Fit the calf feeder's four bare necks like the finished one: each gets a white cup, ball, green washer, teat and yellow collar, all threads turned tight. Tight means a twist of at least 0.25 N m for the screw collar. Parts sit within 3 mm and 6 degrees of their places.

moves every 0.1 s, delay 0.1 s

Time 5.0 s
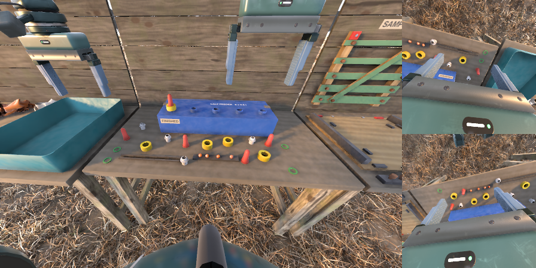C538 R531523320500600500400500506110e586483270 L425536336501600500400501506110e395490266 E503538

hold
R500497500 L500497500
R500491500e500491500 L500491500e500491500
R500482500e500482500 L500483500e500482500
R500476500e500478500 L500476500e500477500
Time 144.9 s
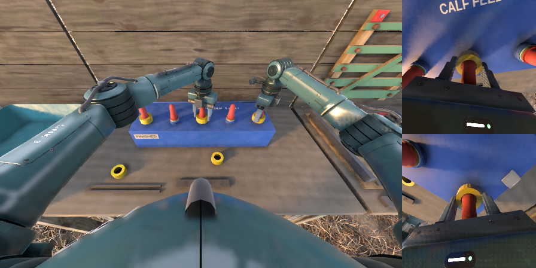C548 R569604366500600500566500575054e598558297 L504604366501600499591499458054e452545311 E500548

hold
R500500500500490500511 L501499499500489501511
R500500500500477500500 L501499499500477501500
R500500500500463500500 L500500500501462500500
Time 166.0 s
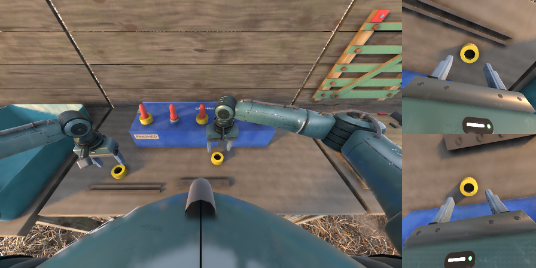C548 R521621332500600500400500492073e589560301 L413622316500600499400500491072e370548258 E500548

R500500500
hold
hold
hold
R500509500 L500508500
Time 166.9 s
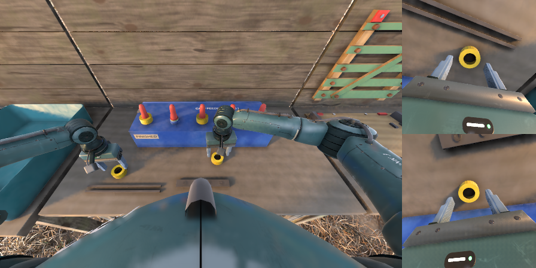C548 R521628332500600500400500492073e588564300 L413628316500600499400500491072e371549259 E500548

hold
hold
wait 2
R501511502 L498509501
R501521503 L497519501
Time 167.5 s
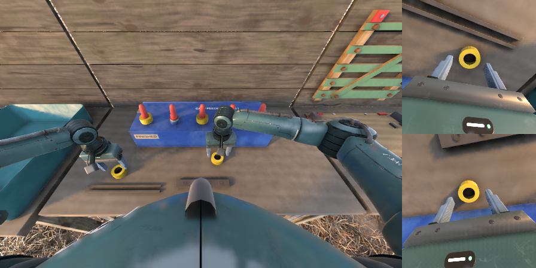C548 R521628332500600500400500492073e588564300 L413628316500600499400500491072e371550259 E500548

R501522502 L498520501
R500516502 L500515500
R500509500 L500508500
hold
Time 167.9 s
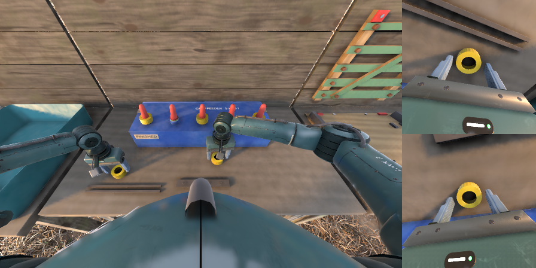C548 R521636333500600500400500492073e587567299 L412636316500600499400500491072e372552260 E500548

R500500500 L500500500
R500500500500500500477 L500500500500500500477
L500500500
hold
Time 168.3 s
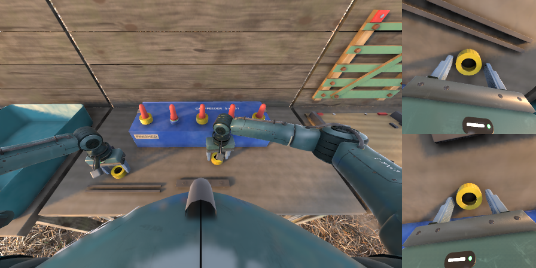C548 R521637333500600500400500492071e587568299 L412636316500600499400500491068e372552261 E500548

hold
hold
hold
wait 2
R500488500 L500489500
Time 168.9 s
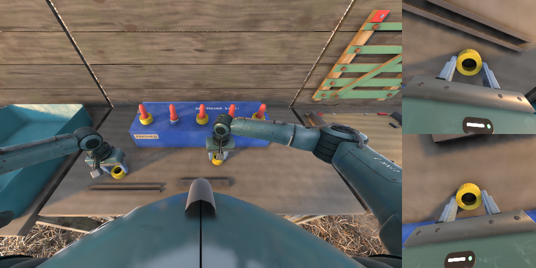C548 R521637333500600500400500492054e587568299 L412636316500600499400500491054e372552261 E500548

R500474500 L501477500
R500460500e506480505 L503464502
R500452499e506476506 L506456505
R501447499e505475506 L510453509
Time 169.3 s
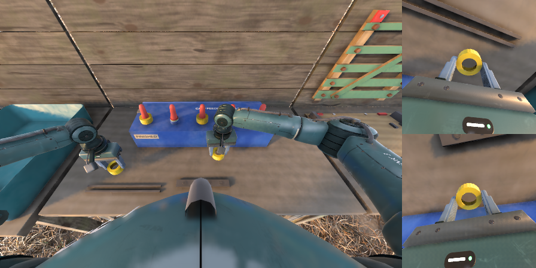C548 R521624333500600501400500492054e588563300 L413625317500600500400500491054e371550259 E500548

R501447499 L513456511
R501446502 L514464513e504492514
R502448504 L513472513500499500500
R503455508500499500500 L513479512500493500500
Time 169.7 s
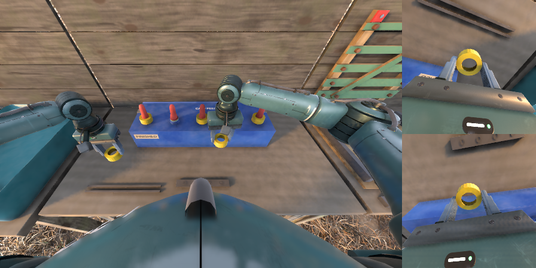C548 R522601333500600501400500492054e590553303 L419607322500600500400500491054e372546263 E500548

R504464512500497500500 L514482512500487500500
R504474513500491500500 L515483513500484500500
R504482513500484500500 L516484515500483500500
R505486513500482500500 L519484518500483500500
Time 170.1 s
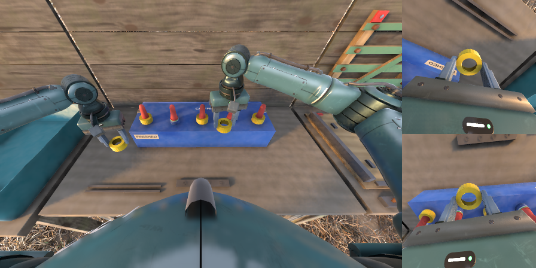C548 R523587338500600500402500482054e589545304 L425599328500600499404500472054e375545270 E500548

R505487514500482500500 L522484520501483500500
R505489516500481500500 L525483523501483500500
R506491517501481500500 L527483525500483500500
R507492518501482500500 L529482527500483500500e525492530
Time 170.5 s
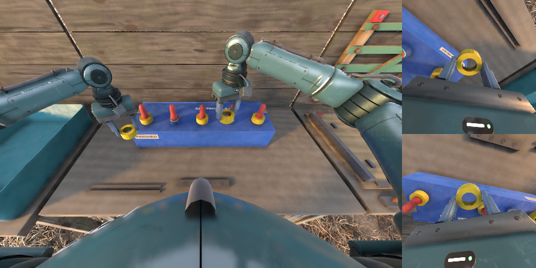C548 R526581345499600500411499455054e588542305 L435592337500600499414500448054e382545281 E500548

R507492518500482499500 L530483527501483500500
R507493519500482499500 L529483526501483500500
R507493519501481500500e495491503 L529482527501483500500
R507494519501481500500e495491502 L530482527501483500500e518493514
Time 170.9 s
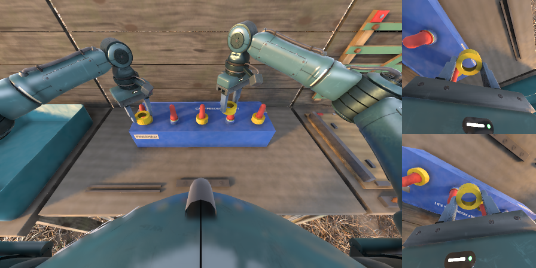C548 R529578353500600500426500433054e585539306 L447585348500600499430500428054e394542294 E500548

R507494519500482500500 L530482527501483500500
R507493519500482500500 L529483527500483500500
R507493520501481500500 L529483527500483500500
R506497517501481500500 L525489522501484500500
